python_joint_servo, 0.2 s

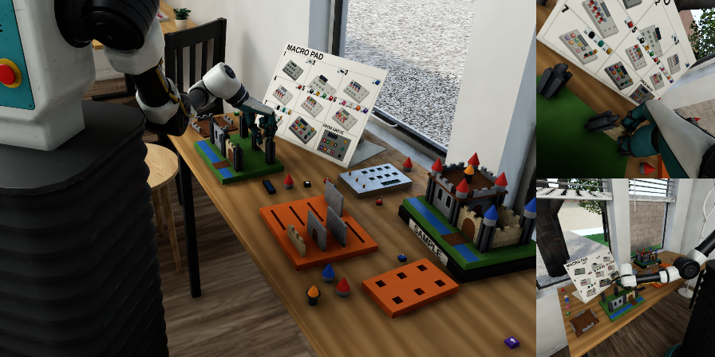R joints 33 -7 51 -48 -74 60, 578 -284 75, -16 -17 -97, 63 -78 3, 1, tips 15 39 125, 24 55 125, 6 56 125, -10 42 56, -22 42 51. Torso joints 436. Base. Camera -734 -655 728, 84 23 -50, 26 -97 0
arm.servo_j([0.582, -0.125, 0.885, -0.831, -1.284, 1.039])
arm.gripper.move(0.001)
arm.move_thumb(0.015, 0.039, 0.125)
arm.move_index(0.024, 0.055, 0.125)
arm.move_middle(0.006, 0.056, 0.125)
arm.move_ring(-0.010, 0.042, 0.056)
arm.move_little(-0.022, 0.042, 0.051)
torso.move(0.436)
base.move(0.000, 0.000, 0.000)

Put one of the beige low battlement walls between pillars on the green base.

arm.servo_j([0.587, -0.120, 0.831, -0.836, -1.244, 1.071])
arm.gripper.move(0.000)
arm.move_thumb(0.016, 0.052, 0.121)
arm.move_index(0.023, 0.049, 0.123)
arm.move_middle(0.005, 0.050, 0.123)
arm.move_ring(-0.010, 0.042, 0.057)
arm.move_little(-0.021, 0.041, 0.051)
